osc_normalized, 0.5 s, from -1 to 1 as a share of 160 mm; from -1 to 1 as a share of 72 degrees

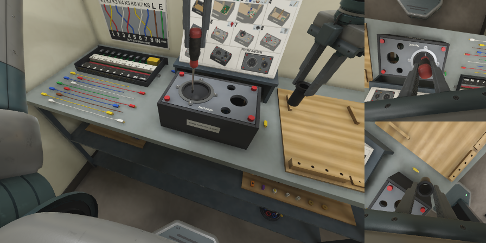R 594 -170 1036, 0 0 -100, -86 -51 0, 41. L 537 141 1135, 1 0 -100, -29 96 0, 28. Base. Camera 128 27 1322, 60 22 -77, 34 -94 0

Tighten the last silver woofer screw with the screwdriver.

[0.003, 0.000, -0.002, 0.000, 0.000, 0.000, 0.52, -0.026, -0.004, -0.082, 0.000, 0.005, 0.607, 0.71, 0.000, 0.000, 0.000]
